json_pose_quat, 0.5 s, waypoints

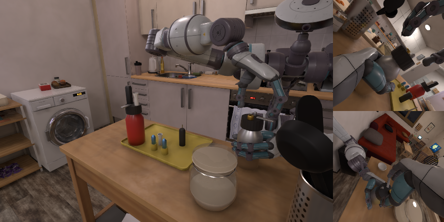R 542 -193 216, 1 -2 -100, 48 88 -1, 78, tips 22 9 153, 30 107 154, 6 107 155. L 548 -236 82, -2 -100 -8, -100 2 1, 43, tips 22 -22 152, 30 -89 154, 6 -82 153. Base. Camera 1152 -271 409, -88 -33 -34, -34 94 -3
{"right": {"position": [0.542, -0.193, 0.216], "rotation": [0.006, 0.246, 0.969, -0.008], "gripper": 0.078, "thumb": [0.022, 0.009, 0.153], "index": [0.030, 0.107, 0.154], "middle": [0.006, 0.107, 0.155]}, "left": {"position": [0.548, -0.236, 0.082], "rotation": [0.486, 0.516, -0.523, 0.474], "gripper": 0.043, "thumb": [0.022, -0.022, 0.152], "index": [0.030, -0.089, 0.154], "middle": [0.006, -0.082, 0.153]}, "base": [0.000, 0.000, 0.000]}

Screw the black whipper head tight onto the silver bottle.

{"right": {"position": [0.541, -0.199, 0.216], "rotation": [-0.002, -0.196, 0.981, -0.006], "index": [0.030, 0.105, 0.154]}, "left": {"position": [0.549, -0.236, 0.080], "rotation": [0.486, 0.515, -0.522, 0.475], "gripper": 0.028, "thumb": [0.021, -0.035, 0.151], "index": [0.030, -0.079, 0.152]}, "base": [-0.001, -0.001, -0.001]}
